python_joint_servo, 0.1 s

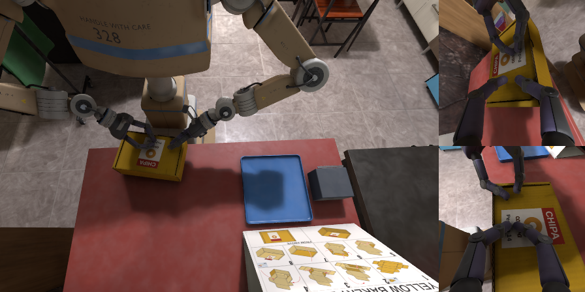R joints 59 34 -100 121 -22 -31 156, 279 4 95, 18 71 -68, 97 -24 2, 2, tips 0 -9 146, 0 9 146. L joints 40 56 -96 124 3 -17 83, 291 81 101, 36 -79 -50, -74 8 -66, 12, tips 0 13 145, 0 -15 147. Torso joints 618. Base. Camera 574 223 800, -37 4 -93, -1 100 5
right.servo_j([1.026, 0.585, -1.745, 2.107, -0.389, -0.540, 2.716])
right.gripper.move(0.002)
right.move_thumb(0.000, -0.009, 0.146)
right.move_index(0.000, 0.009, 0.146)
left.servo_j([0.706, 0.971, -1.668, 2.171, 0.045, -0.295, 1.456])
left.gripper.move(0.012)
left.move_thumb(0.000, 0.013, 0.145)
left.move_index(0.000, -0.015, 0.147)
torso.move(0.618)
base.move(0.000, 0.000, 0.000)

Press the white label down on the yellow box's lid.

right.servo_j([1.031, 0.580, -1.744, 2.077, -0.401, -0.508, 2.716])
right.gripper.move(0.003)
right.move_thumb(0.000, -0.011, 0.147)
right.move_index(0.000, 0.009, 0.147)
left.servo_j([0.698, 0.965, -1.665, 2.151, 0.060, -0.281, 1.449])
left.gripper.move(0.017)
left.move_thumb(0.000, 0.019, 0.147)
left.move_index(0.000, -0.015, 0.146)
